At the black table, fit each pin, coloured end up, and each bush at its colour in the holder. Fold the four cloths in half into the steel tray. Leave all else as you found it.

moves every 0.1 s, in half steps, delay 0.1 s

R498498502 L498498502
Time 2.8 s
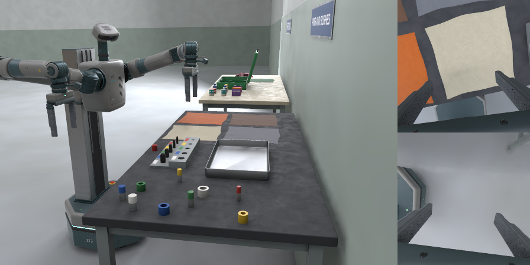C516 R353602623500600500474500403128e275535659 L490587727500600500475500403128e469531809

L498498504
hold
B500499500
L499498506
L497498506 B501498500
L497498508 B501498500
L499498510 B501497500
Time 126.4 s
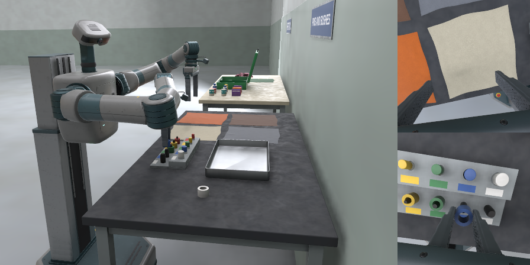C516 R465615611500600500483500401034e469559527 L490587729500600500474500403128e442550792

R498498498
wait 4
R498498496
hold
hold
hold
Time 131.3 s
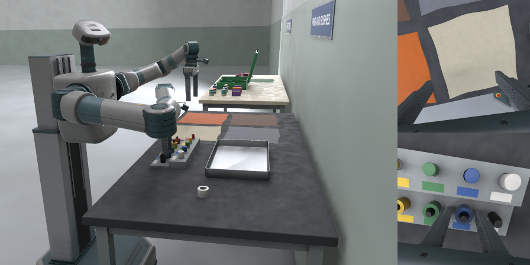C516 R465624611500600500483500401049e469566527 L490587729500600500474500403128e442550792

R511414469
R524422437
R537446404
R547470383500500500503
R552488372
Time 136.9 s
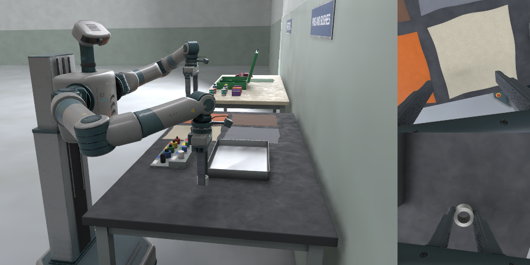C516 R503618525500600500483500402036e429566485 L490587729500600500474500403128e442550792

R450448585
R439474600
R434488609
R432494611
R432496613502498502500
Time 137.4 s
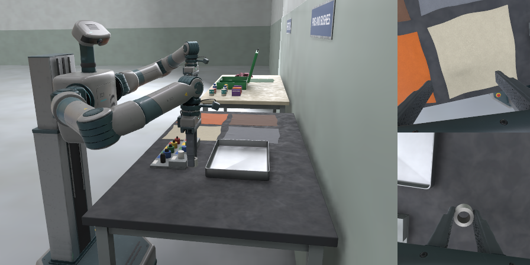C516 R493609542501600499483499401036e431561487 L490587729500600500474500403128e442550792

R432498613e539492526
R432498613
R431498613
R431500613
R431500613
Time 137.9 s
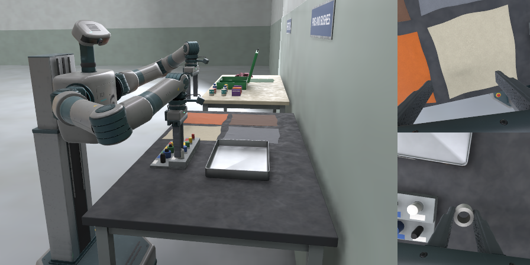C516 R480609565500600500484500401036e439560492 L490587729500600500474500403128e442550792

R432500611
R436498605
R441500596
R448504585
R455510571
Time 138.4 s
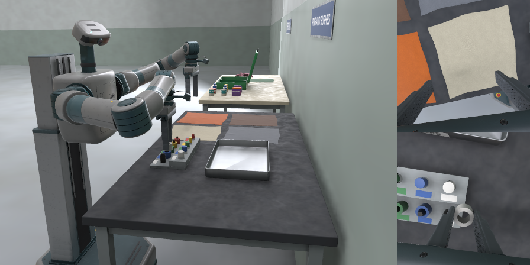C516 R468609586500600500484500401036e451558503 L490587729500600500474500403128e442550792

R467520551
R477528534
R486530519
R491524509
R496514502
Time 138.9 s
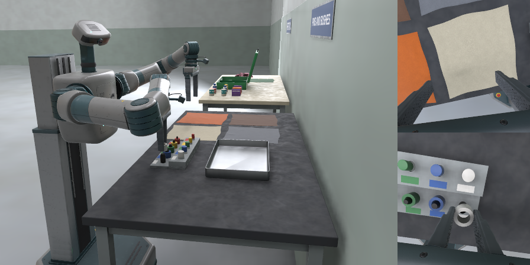C516 R463614595500600500484500401036e459559511 L490587729500600500474500403128e442550792

hold
hold
R498500498
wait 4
R498500500
R498504500
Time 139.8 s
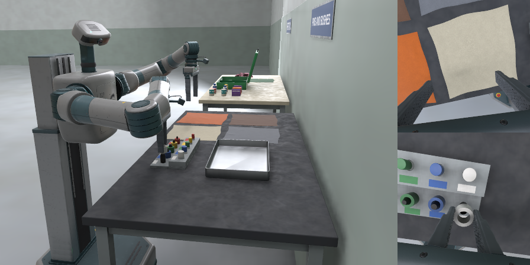C516 R462615595500600500484500401036e459561511 L490587729500600500474500403128e442550792

R498508500
R498510500500502498500
R498512500
R498512500
R498512498
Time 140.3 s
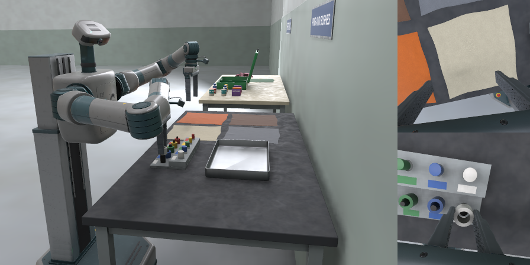C516 R462618595500600500483500401036e459562511 L490587729500600500474500403128e442550792

R498512498
R498514498
R498514498
R498514498
R498512498
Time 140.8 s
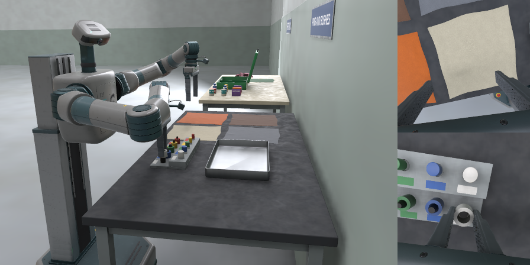C516 R462621595500600500483500401036e459564511 L490587729500600500474500403128e442550792

R498512500
R498512500
R498512500
R498512498
R498512498
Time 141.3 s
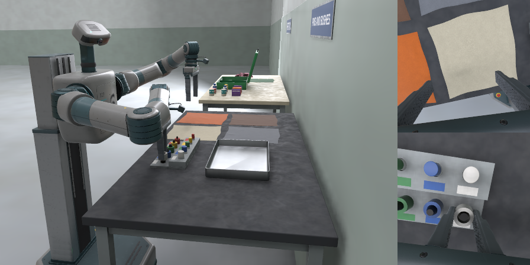C516 R463623595500600500483500402036e459566511 L490587729500600500474500403128e442550792

R498512498
R498512498
R498512498
R498514498
R498514498
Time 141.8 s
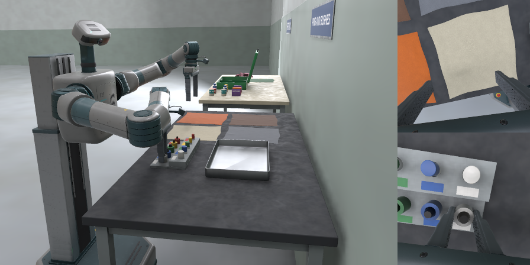C516 R463626595500600500483500401036e459568511 L490587729500600500474500403128e442550792

R498510498
R498498498
hold
hold
hold
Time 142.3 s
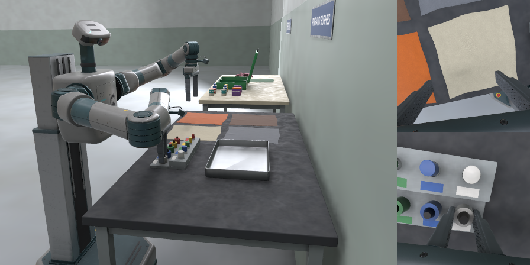C516 R463627595500600500483500401036e458569511 L490587729500600500474500403128e442550792

hold
hold
R498498498500500500516
hold
hold
hold
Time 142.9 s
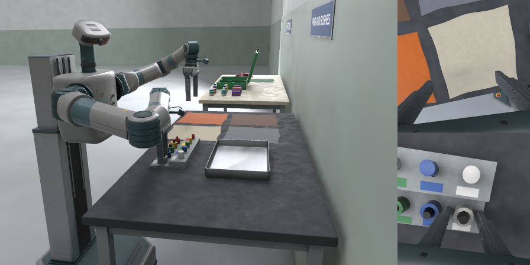C516 R462627595500600500483500401052e458569511 L490587729500600500474500403128e442550792

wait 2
R498498500 L498496498
R498488500e502490502 L498486498e504488498
R498472500e502476502 L498470498e504474498
R498454498e502458502 L498452498e506460497
R498442498e500448500 L496442498e506452497
R498438498e500444500 L496438498e506446497
R498438498e500442500 L498438498e504442498
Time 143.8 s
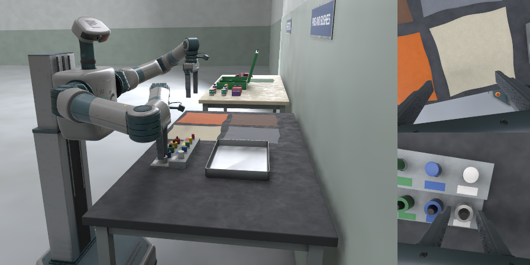C516 R463621595500600500483500401052e459563511 L490581729500600500474500403128e443545792

R498446498e500448500 L498444498e504446498
R498448498e500450500 L498448498e504450498
R498452498e500454502 L498450498e504452498
R498454498e500456502 L498452498e504454500
R498450498e500452502 L498448498e502448500
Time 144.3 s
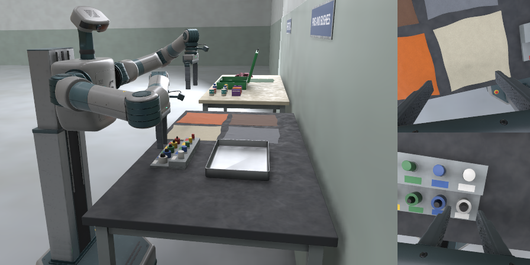C516 R463610595500600500483500401052e459553511 L490570729500600500474500403128e443535791

R498454498e500454500 L498452498e500448502
R498464498500500500500e500462500 L498462498e500454500
hold
L498490498
hold
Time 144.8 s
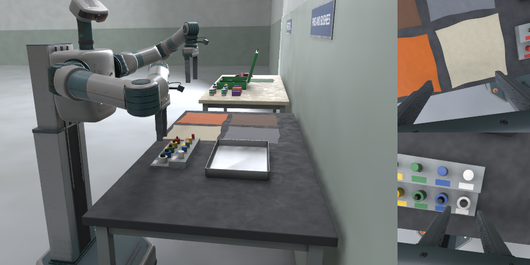C516 R462602595500600500483500401052e459544511 L490562729500600500474500403128e442526792

R498496500
hold
L496496498
hold
B501503500
B504513500
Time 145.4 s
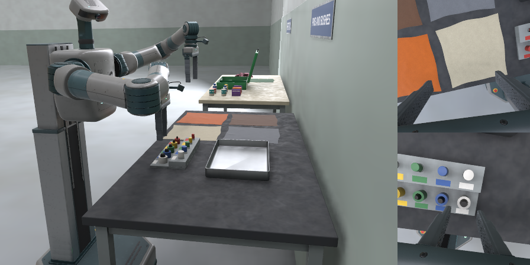C516 R463602595500600500483500402052e459544511 L490562729500600500474500403128e442525792

B508527501
B512541501
B515551502
B516556502
B516556502
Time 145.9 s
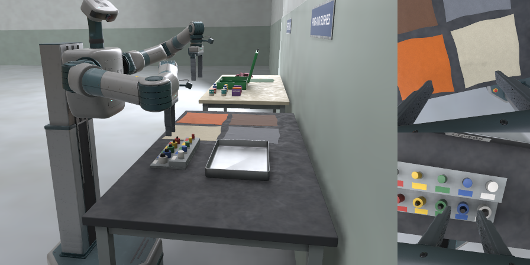C516 R472602614500600500483500401052e467544527 L499562748500600501475500403128e449525807

B515551501
B512541501
B508528501
B504514501
hold
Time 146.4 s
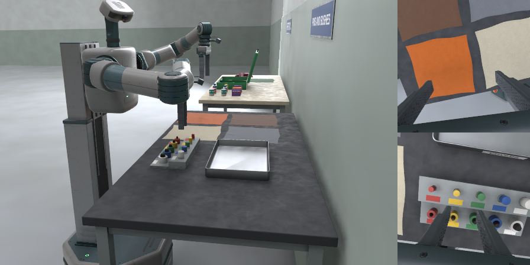C516 R482602636500600499484499401052e478544550 L509562770499600500475500403128e460525830

hold
hold
hold
hold
hold
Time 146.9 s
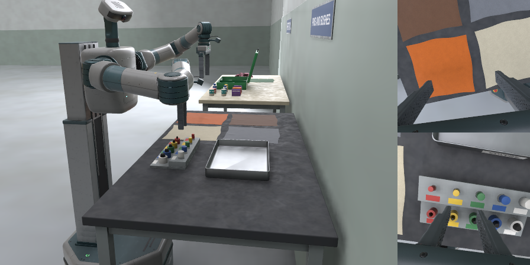C516 R482602635500600500484500401052e479544551 L508562769500600500475500403128e460525831

hold
hold
R498500504500496500500 L495504494500504500500
R499500514500490500500 L495512492500510500500
R501500528500480500500 L493526487500518500500
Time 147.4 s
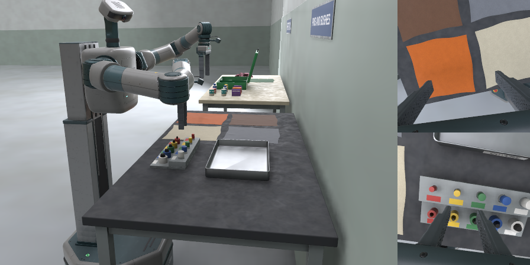C516 R482602635500600500485500401052e479544551 L508562769500600500474500403128e460525831

R502500540500472500500 L492536481500526500492
R503500552500462500500 L487548473500536500500
R504500562500456500500 L485556467500542500491
R505502568500452500500 L485562465500544500500
R507502570502450500500 L485564465500546500490
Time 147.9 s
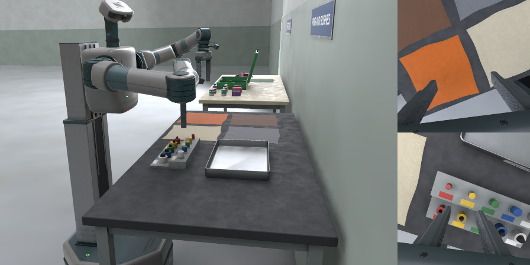C516 R483602645500600499507499400052e485544560 L506571765499600501454500411111e460527831

R507502570502450500500 L484564463500546500500
R505502570502450500500 L484564463498548500490
R505502570500450498500 L484564463498546500500
R505502570500450498500 L484564463500548500491
R505504570500450500500 L484564463500546498500
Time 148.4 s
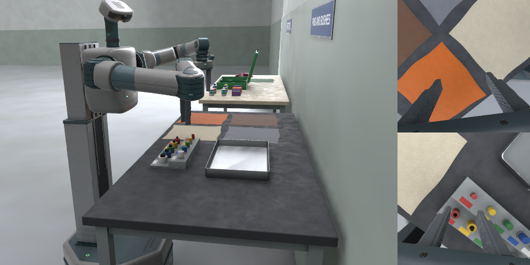C516 R484603659500600500541500409052e492545574 L504584758499600501429500430082e463531830

R505508568502452500503 L484564463500548498490
R505512568502452500500 L485564465498546500500e519512488
R506518566502450500500 L485564465498546500490
R506524564500450500500 L484562463498546500500
R506528562500450500500 L482564464500546498494
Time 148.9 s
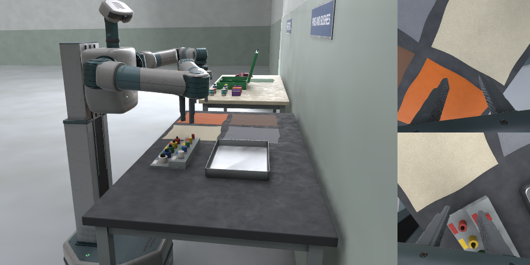C516 R486605673500600500569500428055e497546588 L502598751500600500410500456062e467534828

R504534560500450498500 L480564464500546500500
R504538558502450498500 L478564464500548500500
R503542554502450498500 L481564466500548500500
R505546548502452500500 L481564468500546500500
R504550540502454500500 L483562471498544500500
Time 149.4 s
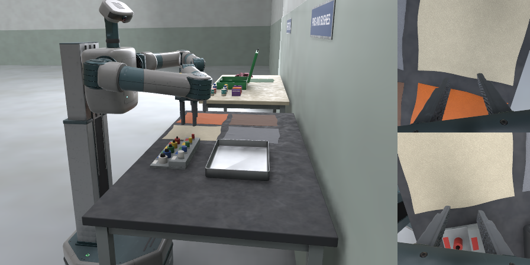C516 R487613685500600500590500455055e500551600 L498611745500600501401500488056e472538825

R503550532500458500500 L486558477498540500500
R502548522500462500500 L488554483498536498500
R499544514500468500500 L491550487500530498500
R499542508 L493544491
R498536504502490498500 L495538492500510500500
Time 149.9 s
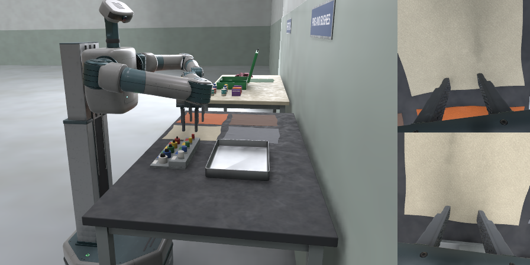C516 R488623690500600499598500481055e500556607 L496623741500600500401500513056e476544822

R498530500 L495530494
R498524500 L496524496
R498518498 L498518498
R498512498500500500500 L498512498
L498506498
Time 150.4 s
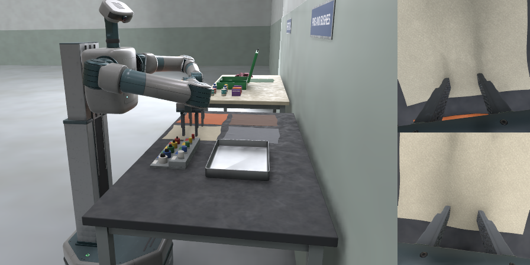C516 R488629691500600500599500484055e499560607 L496628740500600500401500516056e477547821

L498502498
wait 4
L496496498
hold
hold
hold
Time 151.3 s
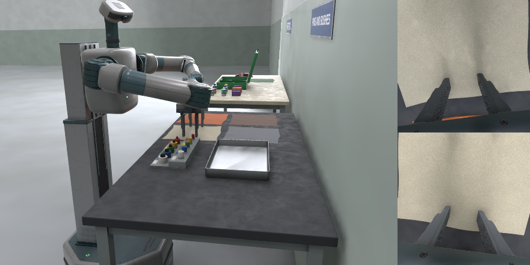C516 R488629691500600500599500484055e499560607 L496629740500600500401500516056e477547821

hold
R498502498 L498502498
R498508498 L498508498
R498512498 L498512498
R498510498 L498510498
R498506500 L498508498
R498504500 L498506498
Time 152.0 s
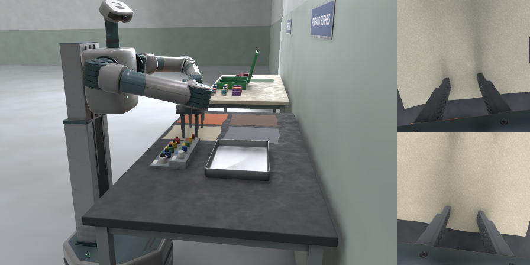C516 R488631691500600500599500484055e499561607 L496631740500600500401500516056e477548821

L498506498
hold
L498504498
L498502498
R498504500500500500493 L498502498500500500493
hold
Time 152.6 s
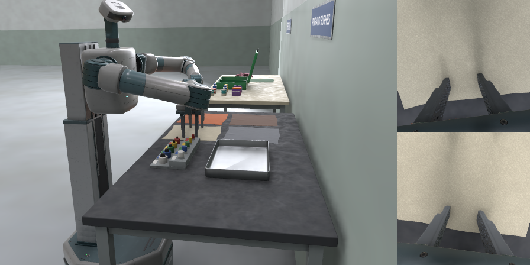C516 R488631691500600500599500484055e499562607 L496631740500600500401500516056e477548821

hold
R500502498
R500502498502500500492 L498502498500500500492
hold
hold
hold
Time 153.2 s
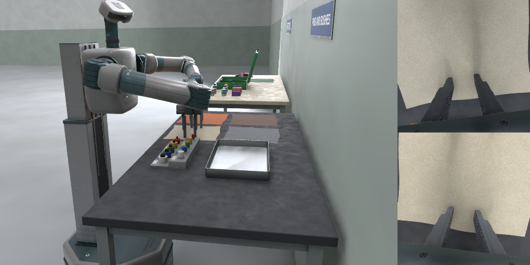C516 R488631691500600500599500484042e499562607 L496631740500600500401500516043e477548821

R498504498500500500493 L498502498500500500492
hold
hold
hold
R498502498500500500492 L498502498500500500492
